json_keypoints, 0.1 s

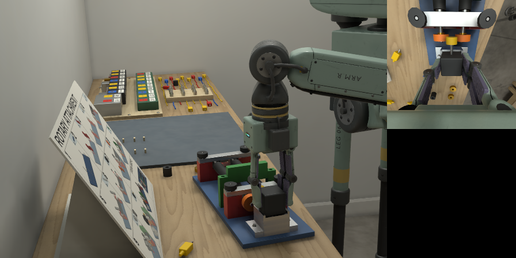R 639 69 81, 0 0 -100, -90 43 0, 42. Base. Camera 1323 672 483, -62 -73 -29, -76 65 -5
{"arm": {"points": [639.8, 69.0, 201.3, 667.2, 56.0, 81.2, 611.7, 82.5, 81.4]}, "base": [0.0, 0.0, 0.000]}

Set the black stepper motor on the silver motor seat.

{"arm": {"points": [639.8, 69.1, 198.3, 663.2, 57.9, 78.2, 615.6, 80.6, 78.4]}, "base": [0.0, -0.1, 0.000]}
